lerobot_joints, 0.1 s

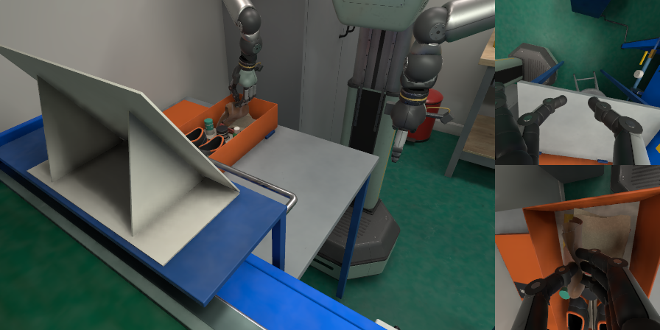R joints 102 52 -132 124 -74 -18 70, 385 -356 132, 1 -28 -96, 0 96 -28, 1, tips 0 -8 143, 23 6 145, 0 11 146, -23 6 145. L joints 98 48 -112 111 -73 0 -19, 482 245 185, 0 -1 -100, 99 14 0, 32, tips 0 26 145, 23 -103 129, 0 -24 147, -23 -103 129. Torso joints 887. Base. Camera 1274 372 711, -62 -49 -61, -59 80 -5
{"right_j1.pos": 102.5, "right_j2.pos": 52.0, "right_j3.pos": -132.5, "right_j4.pos": 124.0, "right_j5.pos": -73.5, "right_j6.pos": -17.5, "right_j7.pos": 69.8, "right_grip.pos": 1, "right_thumb_x.pos": 0.0, "right_thumb_y.pos": -8.0, "right_thumb_z.pos": 143.0, "right_index_x.pos": 23.0, "right_index_y.pos": 6.5, "right_index_z.pos": 144.9, "right_middle_x.pos": 0.0, "right_middle_y.pos": 10.7, "right_middle_z.pos": 146.4, "right_ring_x.pos": -23.0, "right_ring_y.pos": 6.0, "right_ring_z.pos": 145.3, "left_j1.pos": 98.4, "left_j2.pos": 47.5, "left_j3.pos": -111.8, "left_j4.pos": 111.1, "left_j5.pos": -72.7, "left_j6.pos": -0.3, "left_j7.pos": -19.3, "left_grip.pos": 25, "left_thumb_x.pos": 0.0, "left_thumb_y.pos": 25.7, "left_thumb_z.pos": 145.0, "left_index_x.pos": 23.0, "left_index_y.pos": -102.7, "left_index_z.pos": 128.8, "left_middle_x.pos": 0.0, "left_middle_y.pos": -24.0, "left_middle_z.pos": 146.6, "left_ring_x.pos": -23.0, "left_ring_y.pos": -102.7, "left_ring_z.pos": 129.2, "t1.pos": 887.0, "forward.pos": 0.0, "left.pos": 0.0, "turn_left.pos": 0.0}

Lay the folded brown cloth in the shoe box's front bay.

{"right_j1.pos": 100.8, "right_j2.pos": 51.3, "right_j3.pos": -132.0, "right_j4.pos": 123.4, "right_j5.pos": -71.8, "right_j6.pos": -17.9, "right_j7.pos": 69.7, "right_grip.pos": 0, "right_thumb_x.pos": 0.0, "right_thumb_y.pos": -3.6, "right_thumb_z.pos": 140.9, "right_index_x.pos": 23.0, "right_index_y.pos": 5.6, "right_index_z.pos": 144.6, "right_middle_x.pos": 0.0, "right_middle_y.pos": 5.7, "right_middle_z.pos": 144.3, "right_ring_x.pos": -23.0, "right_ring_y.pos": 5.7, "right_ring_z.pos": 144.8, "left_j1.pos": 98.4, "left_j2.pos": 47.5, "left_j3.pos": -111.8, "left_j4.pos": 111.1, "left_j5.pos": -72.7, "left_j6.pos": -0.3, "left_j7.pos": -19.3, "left_grip.pos": 26, "left_thumb_x.pos": 0.0, "left_thumb_y.pos": 25.9, "left_thumb_z.pos": 145.0, "left_index_x.pos": 23.0, "left_index_y.pos": -102.8, "left_index_z.pos": 128.8, "left_middle_x.pos": 0.0, "left_middle_y.pos": -24.0, "left_middle_z.pos": 146.5, "left_ring_x.pos": -23.0, "left_ring_y.pos": -101.9, "left_ring_z.pos": 129.4, "t1.pos": 887.0, "forward.pos": 0.0, "left.pos": -0.1, "turn_left.pos": 0.0}
